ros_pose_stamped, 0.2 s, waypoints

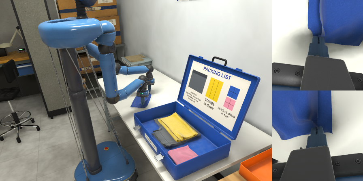R 374 -157 38, -4 3 -100, 64 -77 -5, 2. L 577 4 39, -4 3 -100, -63 77 5, 2. Base. Camera -447 -1327 850, 49 76 -43, 82 -57 -7
right_pose: {position: {x: 0.3743, y: -0.1571, z: 0.0384}, orientation: {x: -0.941, y: -0.338, z: 0.013, w: 0.023}}
right_gripper: {position: 0.0017}
left_pose: {position: {x: 0.5773, y: 0.0044, z: 0.0386}, orientation: {x: 0.336, y: -0.941, z: -0.023, w: 0.013}}
left_gripper: {position: 0.0016}
base: {forward: 0.0000, left: 0.0000, turn_left: 0.000}

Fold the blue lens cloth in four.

right_pose: {position: {x: 0.3774, y: -0.1632, z: 0.0285}, orientation: {x: -0.941, y: -0.338, z: 0.015, w: 0.027}}
right_gripper: {position: 0.0025}
left_pose: {position: {x: 0.5836, y: -0.0027, z: 0.0292}, orientation: {x: 0.336, y: -0.941, z: -0.028, w: 0.015}}
left_gripper: {position: 0.0035}
base: {forward: 0.0000, left: 0.0001, turn_left: 0.000}
